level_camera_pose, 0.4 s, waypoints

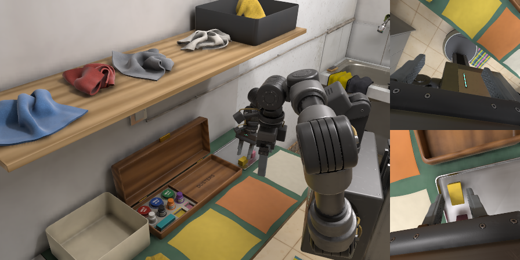R 236 1004 1438, -17 97 -19, -75 0 66, 43. L 200 605 843, 0 100 0, 32 0 95, 110. Base. Camera 1060, 0 52 86, 100 0 0
R559751609483597481425500566043 L550651461500600500532500595110 B500500500

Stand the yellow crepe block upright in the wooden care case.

R559757610
